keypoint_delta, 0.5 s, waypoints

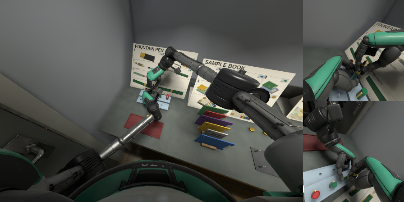R 14 466 461, -1 100 3, -94 0 -35, 0, tips 15 39 124, 24 56 126, 6 51 125, -10 43 56, -22 42 51. L 10 512 456, 41 50 76, 88 0 -47, 18, tips 15 -30 124, 24 -64 125, 6 -63 125, -10 -40 66, -21 -39 60. Base. Head 1 50. Camera 573, 0 80 60, 100 0 0

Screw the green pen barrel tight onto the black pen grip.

R500502501502500499501500501t503514494i497486495m501500500r500500500l500500500 L500500500491500504507500496t500496500i500506500m500504500r500500500l500500500 B500500500 E500500
